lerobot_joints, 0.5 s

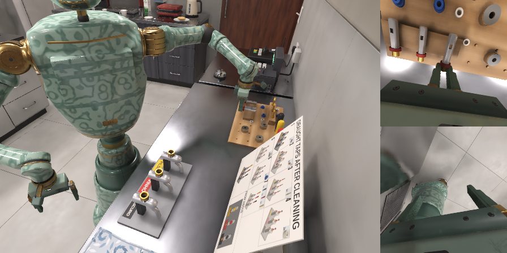R joints 18 46 -44 116 77 -109 84, 327 -249 822, 0 0 -100, 0 -100 0, 110. L joints 100 111 -113 100 109 -86 61, 227 621 956, 0 1 -100, 72 -69 -1, 14. Torso joints 393. Base. Camera 959 -31 1561, -71 35 -61, 43 90 2
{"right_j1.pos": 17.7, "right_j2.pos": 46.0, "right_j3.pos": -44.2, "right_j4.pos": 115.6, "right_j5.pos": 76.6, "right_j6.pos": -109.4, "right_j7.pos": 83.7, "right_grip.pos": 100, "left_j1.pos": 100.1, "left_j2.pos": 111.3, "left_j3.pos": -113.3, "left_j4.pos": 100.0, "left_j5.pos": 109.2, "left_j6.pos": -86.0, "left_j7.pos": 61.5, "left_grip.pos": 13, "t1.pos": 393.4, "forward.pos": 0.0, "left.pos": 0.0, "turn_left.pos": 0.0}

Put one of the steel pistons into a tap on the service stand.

{"right_j1.pos": 17.7, "right_j2.pos": 45.9, "right_j3.pos": -44.2, "right_j4.pos": 115.4, "right_j5.pos": 76.6, "right_j6.pos": -109.4, "right_j7.pos": 83.6, "right_grip.pos": 100, "left_j1.pos": 99.3, "left_j2.pos": 110.6, "left_j3.pos": -109.2, "left_j4.pos": 110.8, "left_j5.pos": 110.2, "left_j6.pos": -91.6, "left_j7.pos": 74.9, "left_grip.pos": 7, "t1.pos": 393.9, "forward.pos": 0.1, "left.pos": 0.2, "turn_left.pos": 0.0}
